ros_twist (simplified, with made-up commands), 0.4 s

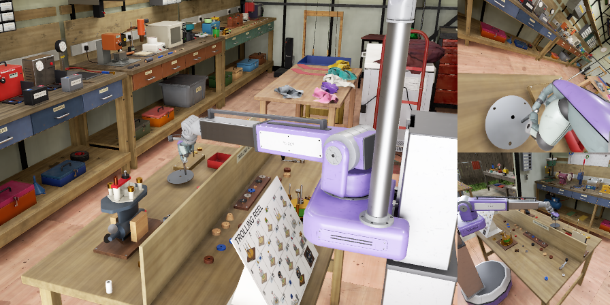R 801 -415 92, 0 0 -100, 62 -79 0, 0, tips 17 38 104, 20 54 103, 7 32 70, -8 28 64, -17 31 57. Base. Camera -83 1388 907, 33 -87 -36, -94 -35 0

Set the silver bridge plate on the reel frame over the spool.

twist: {linear: {x: -0.046, y: -0.016, z: 0.060}, angular: {x: 0.00, y: 0.00, z: 0.00}}
gripper: {position: 0.000}
thumb: {thumb_x: 0.000, thumb_y: 0.003, thumb_z: 0.000}
index: {index_x: 0.000, index_y: 0.000, index_z: 0.000}
middle: {middle_x: 0.000, middle_y: 0.000, middle_z: 0.000}
ring: {ring_x: 0.000, ring_y: 0.003, ring_z: 0.000}
little: {little_x: 0.000, little_y: 0.000, little_z: 0.000}
cmd_vel: {linear: {x: 0.000, y: 0.000}, angular: {z: 0.000}}
